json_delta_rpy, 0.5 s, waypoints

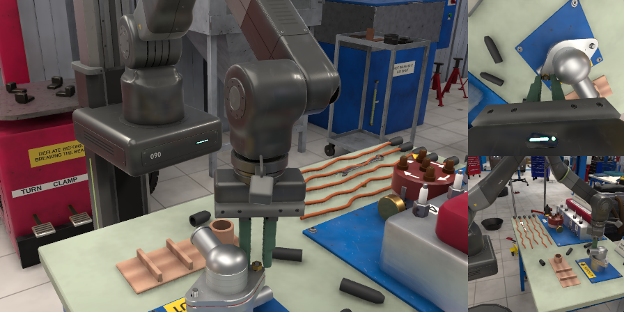R 626 -201 91, 0 0 -100, -61 -79 0, 17. Camera 1006 -579 465, -69 61 -39, 66 75 1

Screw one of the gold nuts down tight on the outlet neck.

{"arm": {"position": {"x": 0.3, "y": -0.2, "z": 0.1}, "rotation": {"roll": 0.1, "pitch": 0.1, "yaw": -1.1}, "grip": 0.00}}
